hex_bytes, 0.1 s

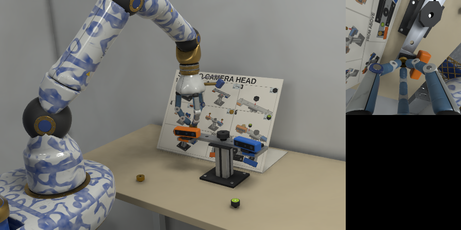R 32 435 1294, 1 100 -2, -66 -1 -75, 11, tips 0 -14 147, 12 7 147, -11 7 147. Base. Camera 603, -2 30 95, 100 7 0

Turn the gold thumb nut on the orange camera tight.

8047FC8347FD8037D4EA6800800800800800800800800800800800800
